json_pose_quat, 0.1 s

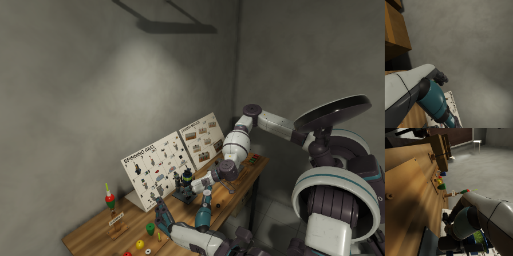R 680 230 78, 73 2 -68, 21 95 25, 0, tips 21 53 152, 25 71 156, 9 56 78. L 450 533 408, 68 -72 13, -72 -65 24, 119, tips 21 14 152, 30 -130 154, 6 -130 154. Base. Camera 170 866 817, 54 -74 -41, -81 -58 -3
{"right": {"position": [0.680, 0.230, 0.078], "rotation": [0.390, 0.146, 0.906, 0.077], "gripper": 0.000, "thumb": [0.021, 0.053, 0.152], "index": [0.025, 0.071, 0.156], "middle": [0.009, 0.056, 0.078]}, "left": {"position": [0.450, 0.533, 0.408], "rotation": [0.376, 0.635, -0.185, 0.649], "gripper": 0.119, "thumb": [0.021, 0.014, 0.152], "index": [0.030, -0.130, 0.154], "middle": [0.006, -0.130, 0.154]}, "base": [0.000, 0.000, 0.000]}

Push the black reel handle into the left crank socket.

{"right": {"position": [0.686, 0.223, 0.079], "rotation": [0.393, 0.151, 0.904, 0.074], "thumb": [0.024, 0.070, 0.145], "index": [0.029, 0.044, 0.145]}, "left": {"position": [0.450, 0.531, 0.409], "rotation": [0.376, 0.636, -0.185, 0.648], "thumb": [0.021, 0.013, 0.152]}}
